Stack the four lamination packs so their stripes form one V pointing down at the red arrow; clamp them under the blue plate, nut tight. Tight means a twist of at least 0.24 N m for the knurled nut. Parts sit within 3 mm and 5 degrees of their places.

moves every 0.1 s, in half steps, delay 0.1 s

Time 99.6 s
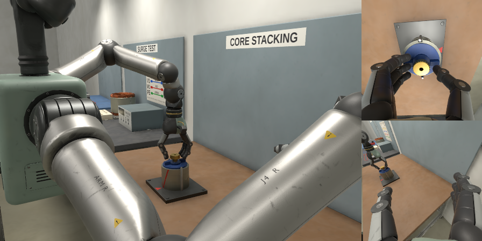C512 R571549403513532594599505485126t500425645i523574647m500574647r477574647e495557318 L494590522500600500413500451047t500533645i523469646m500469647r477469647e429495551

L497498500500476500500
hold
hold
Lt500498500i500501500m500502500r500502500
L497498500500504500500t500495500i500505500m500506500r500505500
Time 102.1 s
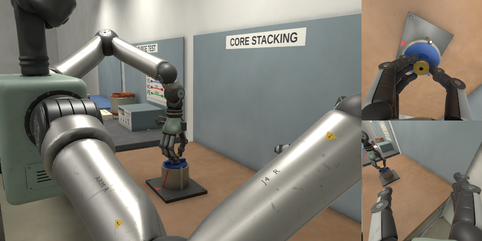C512 R571549403513532594599505484126t500425645i523574647m500574647r477574647e495557318 L495590522501600500583499556031t500524645i523484644m500475647r477484645e428485544

L492498501500608503500
L492500501500610503500e504502498
L490498502500610500500
L492498504500610500500e501498498
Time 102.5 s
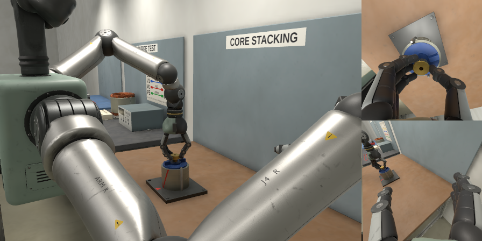C512 R571549403513532594599505485126t500425645i523574647m500574647r477574647e495557318 L495590521500600500597500477031t500524645i523484644m500475647r477484645e428485544

L492498504502610501500e504504501
L493498505502612501500e506504499
L495498503500610500500e504506501
L495498503500608500500
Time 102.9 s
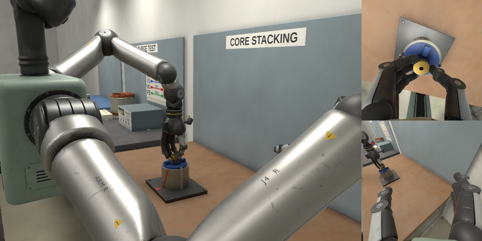C512 R571549403513532594599505485126t500425645i523574647m500574647r477574647e495557318 L494590521500600500550500413031t500524645i523484644m500475647r477484645e428486545

L496498505502612501500e504502498
L496498505502610501500
L497498503500610500500
L497498503500604500500
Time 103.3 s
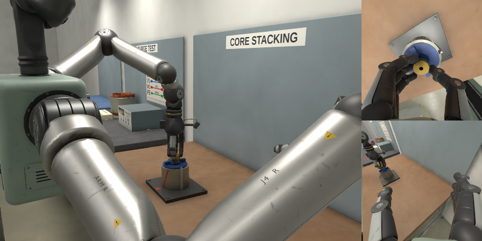C512 R571549403513532594599505485126t500425645i523574647m500574647r477574647e495557318 L494590521500600500469500405031t500523645i523484645m500475647r477484645e428484544

L497498503500564500500
hold
hold
hold
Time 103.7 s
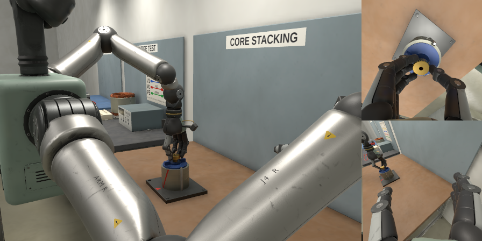C512 R571549403513532594599505485126t500425645i523574647m500574647r477574647e495557318 L494590522500600500443500418031t500523645i523484645m500475647r477484645e428483542

L497498500500498500500t500494498m500505499
L499500502500494500500t500499500m500501500
L499500502500486500500t500501500i500499500m500499500r500499500
L499500502501472498500t500501500
L497500500501442498500t500501500i500498500m500499500r500498500
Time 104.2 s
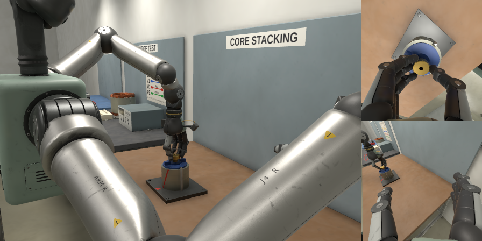C512 R571549403513532594599505485126t500425645i523574647m500574647r477574647e495557318 L494590522500600501453501412034t500525645i523484645m500474647r477483645e428484543

L497500500498412499500t500501500i500498500m500499500r500498500
L496500502498400499500t500504499i500494500m500495499r500494500
L497498503500396500500t500509499i500489501m500493499r500489501
L497498500500394500500t500509499i500489501m500495499r500489501
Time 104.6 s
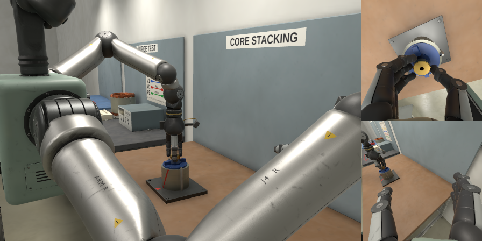C512 R571549403513532594599505485126t500425645i523574647m500574647r477574647e495557318 L494590522500600500522500402042t500529645i523478645m500470647r477477645e428488547

L498498499501398498500t500505500i500492502m500499500e502516510
L497500500501398498500t500501500i500495501
L497498500498398499500r500498500
L497500500498396499500t500499500
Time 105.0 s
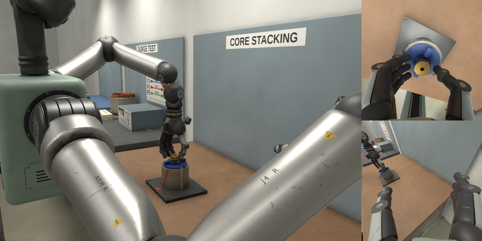C512 R571549403513532594599505485126t500425645i523574647m500574647r477574647e495557318 L494590522500600500584500445048t500534645i523470646m500469647r477470646e428493549

L497498500500396500500
L497498500500398500500e506506499
L497498500501396498500e502494494
L497498500501398498500
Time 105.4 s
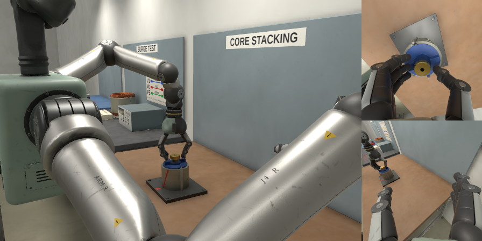C512 R571549403513532594599505485126t500425645i523574647m500574647r477574647e495557318 L494590522500600500598500519047t500533645i523469646m500469647r477469646e428494550

L497500500498396499500e504506501
L497500500498398499500e503494497
L496498502500396500500
L497498500500398500500e503500497
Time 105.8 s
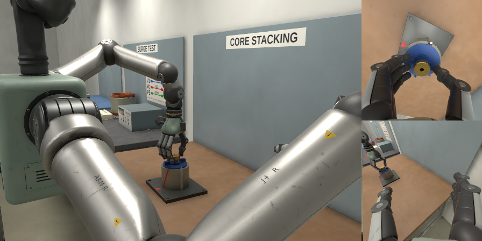C512 R571549403513532594599505485126t500425645i523574647m500574647r477574647e495557318 L494590522500600500556500583047t500533645i523469646m500469647r477469646e429495550

L497500500500398497500e502496494
L497498500501398498500
L497498500500394500500e503502500
L497500500498394499500e503498497
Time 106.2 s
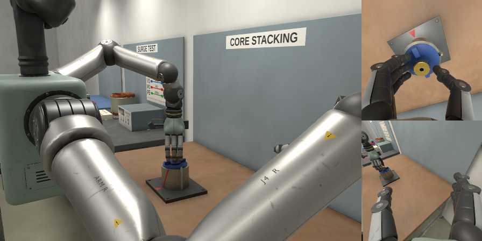C512 R571549403513532594599505485126t500425645i523574647m500574647r477574647e495557318 L494590522500600501482499598047t500533645i523469646m500469647r477469646e429495550

L497498500498398499500
L496498502498396499500e503498497
L496500502500398500500
L497498500501398498500e504506501
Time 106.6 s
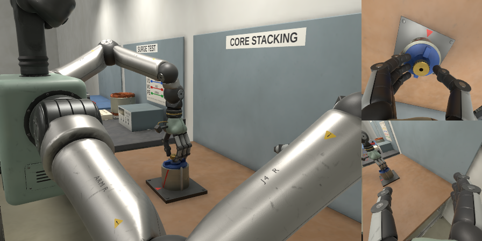C512 R571549403513532594599504485126t500425645i523574647m500574647r477574647e495557318 L494590522500600500419500558047t500533645i523469646m500469647r477469646e429495550

L497500500500396497500e503498497
L497498500498396499500e503496497
L497498500498396499500
L497498500500398500500
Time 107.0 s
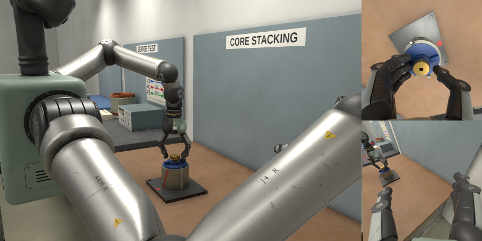C512 R571549403513532594599505485126t500425645i523574647m500574647r477574647e495557318 L494590522500600500401500484047t500533645i523469646m500469647r477469646e429496551

L497500500500404500500e505516504
L497498500501440498500
L496498502501478498500
hold
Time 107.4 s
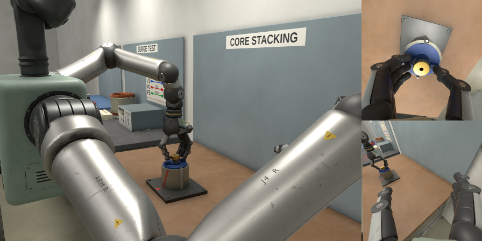C512 R571549403513532594599505485126t500425645i523574647m500574647r477574647e495557318 L494590522500600501419500442047t500533645i523469646m500469647r477469646e429498552

hold
L497500500500502500500t500499500i500501500m500502500r500501500
L497500500500504500500t500495500i500505500m500505500r500504500
L497498500500506500500t500492500i500508500m500509500r500508500
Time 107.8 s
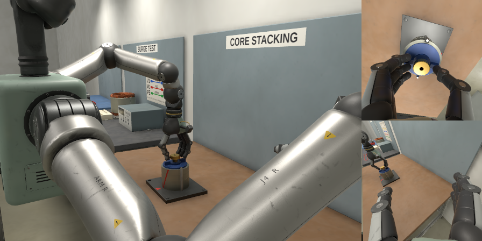C512 R571549403513532594599505485126t500425645i523574647m500574647r477574647e495557318 L494590522500600501418500443044t500532645i523470646m500470647r477470646e429498552

L497498500500508500500t500489500i500510500m500505500r500510500
L497498500500514500500t500495500i500504500m500505500r500504500
L497500500500528500500t500495500i500504500m500500499r500504500
L497500500500560500500t500490497i500504499m500508498r500504499
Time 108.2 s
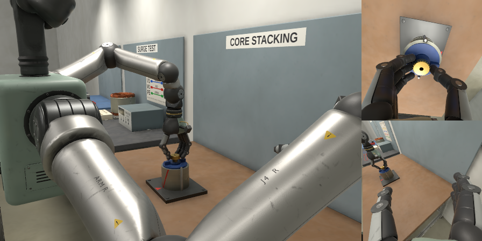C512 R571549403513532594599505485126t500425645i523574647m500574647r477574647e495557318 L494590522500600501412500453033t500526645i523478646m500475647r477478646e429497551

L497500500500594500500t500478491i500510497m500514496r500510497e501482490
L497498500499608502500t500471486i500514495m500519494r500513495
L497498500499612502500t500475489i500510497r500509497
L500498500500612500500m500522494r500506499e502478486
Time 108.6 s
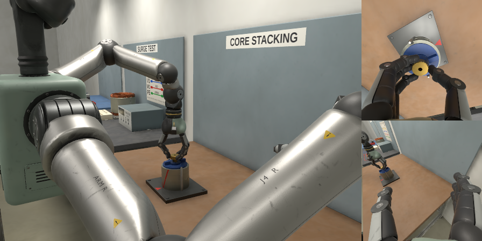C512 R571549403513532594599505485126t500425645i523574647m500574647r477574647e495557318 L494591522500600500403500525030t500521643i523488643m500473647r477488643e428494550

L501496498500612500500t500480492i500502500m500522494r500502500
L500496497500610500500t500482493i500501500m500518495r500500501
L498498496499610502500t500484494i500500501m500516496r500499500e505478481
L498498496500612503500t500486495i500499501m500514497r500498501
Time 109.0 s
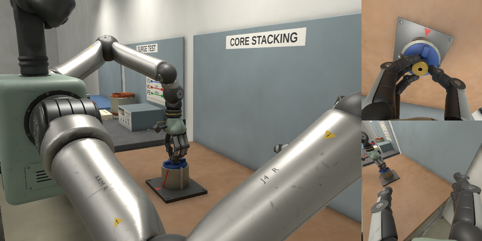C512 R571549403513532594599505485126t500425645i523574647m500574647r477574647e495557318 L494590522500600500453500588030t500521644i523488644m500474647r477488644e428489547

L497498495502612501500t500487496i500498501r500498501
L497498495500612500500t500488496m500515497r500497501e504492493
L494498495500610500500t500489496i500498500
L493498496502612501500t500490496i500498500m500512497e505500497
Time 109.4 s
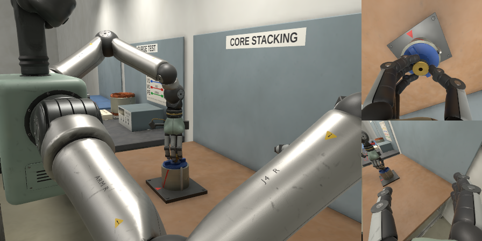C512 R571549403513532594599505485126t500425645i523574647m500574647r477574647e495557318 L495590522501600500534500594031t500523645i523486645m500475647r477486644e428486545

L493498496502612501500t500491497r500498500e505504497
L494498498500612503500t500489497e504500495
L493498499502612501500t500486496i500501500r500501500e504502498
L493498499500610500500t500484495i500502500m500512497
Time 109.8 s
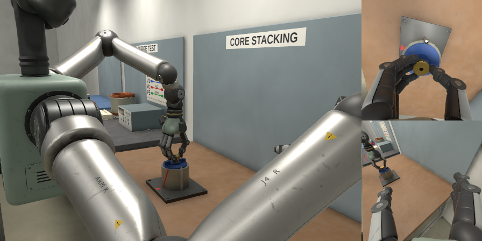C512 R571549403513532594599505485126t500425645i523574647m500574647r477574647e495557318 L495590522500600501592499538031t500524645i523485645m500475647r477485645e428486545

L493498499499610502500r500502500e503500500
L492498501502610501500
L492498501502610501500t500486495e504506501
L492498501502610501500t500488496i500499500m500511497r500499500
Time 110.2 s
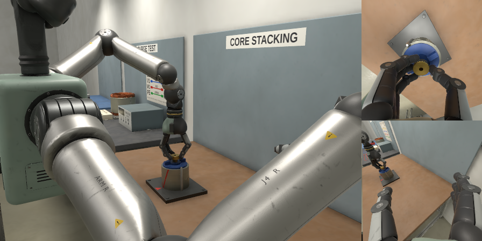C512 R571549403513532594599505485126t500425645i523574647m500574647r477574647e495557318 L495590521500600501591500458031t500523645i523487645m500475647r477486645e428486544

L492498504499612502500t500489496r500498500e503502500
L492498504500610500500t500490497i500498500m500510498e503502500
L493498502500608500500r500498501e503498497
L495498503502610501500t500488496e504502498
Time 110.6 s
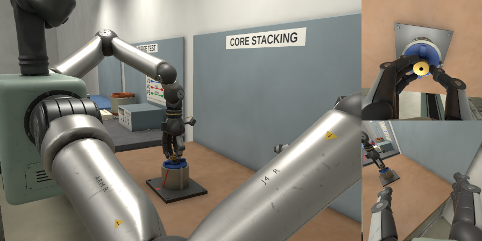C512 R571549403513532594599505485126t500425645i523574647m500574647r477574647e495557318 L494590521500600500531500405031t500524645i523485645m500475647r477485645e428485544

L495498503502612501500t500487496i500501500m500511497r500501500
L495498503500610500500i500501500
L495498503500602500500t500488496
L495498503500564500500
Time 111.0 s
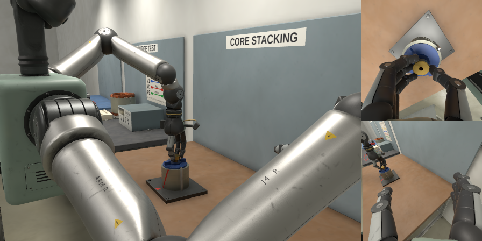C512 R571549403513532594599505485126t500425645i523574647m500574647r477574647e495557318 L494590521501600500452501412031t500523645i523485645m500475647r477485645e428483543

Lt500489497r500499500
L497498503500504500500t500490497
hold
Li500499500m500511497
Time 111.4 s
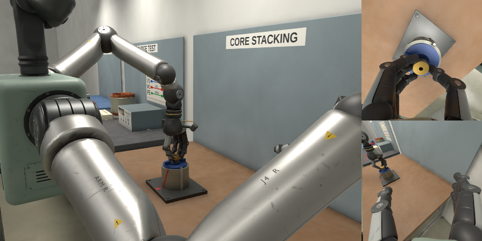C512 R571549403513532594599505485126t500425645i523574647m500574647r477574647e495557318 L494590521501600500443501418031t500523645i523485645m500475647r477484645e428483542

L497498503500498500500t500493498m500508498
L497498503500496500500t500498499i500499500m500503499
L496500502500492500500t500501500m500499500
L496500502500484500500r500499500
L496500502500472500500i500499500m500499500
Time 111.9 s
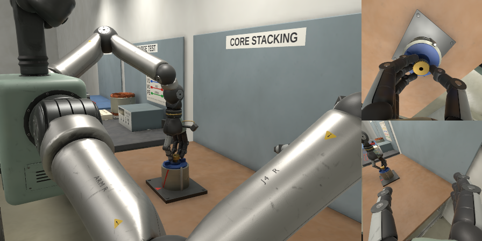C512 R571549403513532594599505485126t500425645i523574647m500574647r477574647e495557318 L494590522500600500448500415034t500525645i523484645m500474647r477484645e428483543

L499500502500442500500t500501500m500499500r500498500
L499500502500412500500t500503500i500497500m500497500r500496500
L497500500501400498500t500507500i500490501m500494500r500490501
L497498500500396497500t500509499i500487501m500494499r500488501e502516510
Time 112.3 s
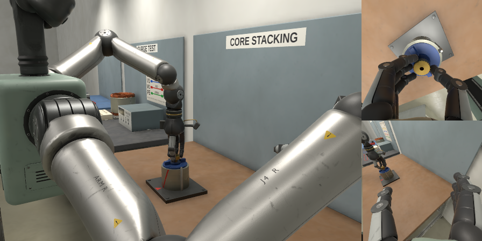C512 R571549403513532594599505485126t500425645i523574647m500574647r477574647e495557318 L494591522500600501502501400040t500528645i523481645m500471647r477480645e428487545

L497498500498396499500i500489501m500497499r500490501
L497498500500398500500t500503500i500493501m500500499
L497498500500398500500t500500501m500501500
L498498499501396498500t500499500
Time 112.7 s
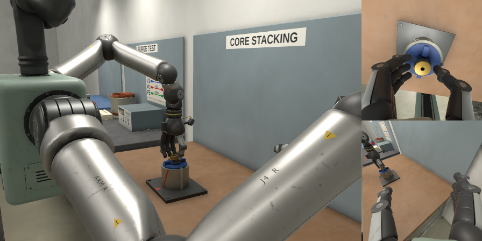C512 R571549403513532594599505485126t500425645i523574647m500574647r477574647e495557318 L494591522500600500572500431048t500534645i523470647m500468646r477470646e428491548

L497500500501398498500r500499500
L497500500498398499500t500499500
L497498500498396499500e504518508
L497498500501398498500e504500498
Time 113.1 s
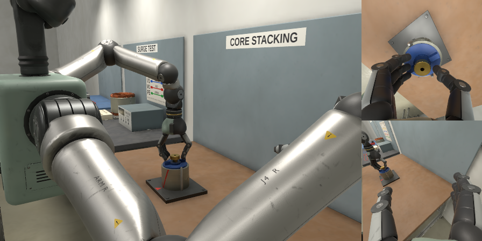C512 R571549403513532594599505485126t500425645i523574647m500574647r477574647e495557318 L494591522500600500600500500047t500533645i523470647m500469647r477470646e429495551

L497498500501396498500e505494494
L497498500498396499500
L497500500498398499500e503498497
L496500502500398500500
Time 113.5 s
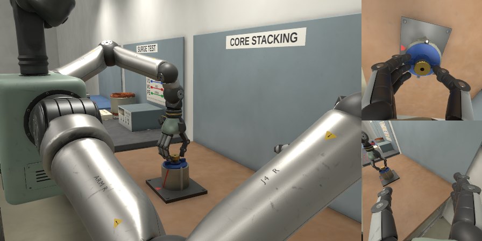C512 R571549403513532594599505485126t500425645i523574647m500574647r477574647e495557318 L494591522500600500571500570047t500533645i523470647m500469647r477469646e429495551

L497498500500396500500e503504500
L497500500498394499500e503498497
L497498500498396499500
L497498500500398500500e504502498
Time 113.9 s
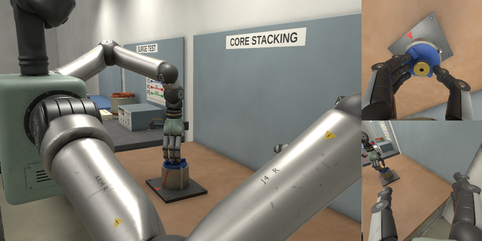C512 R571549403513532594599505485126t500425645i523574647m500574647r477574647e495557318 L494590522500600500502500600047t500533645i523470647m500469647r477469646e429495551

L496500502500396500500e504494493
L497498500501398498500
L497498500501398498500e503506503
L496498502498394499500e503496497
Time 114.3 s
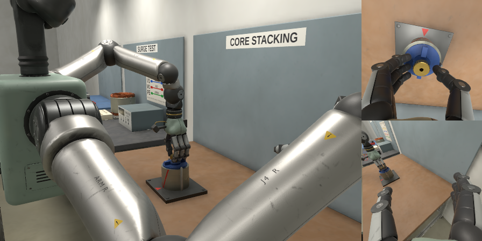C512 R571549403513532594599505485126t500425645i523574647m500574647r477574647e495557318 L494591522500600501431499572047t500533645i523470647m500469647r477469646e429495550

L497498500498398499500
L497498500498396499500e503500497
L497500500501396498500e503498497
L497498500501396498500
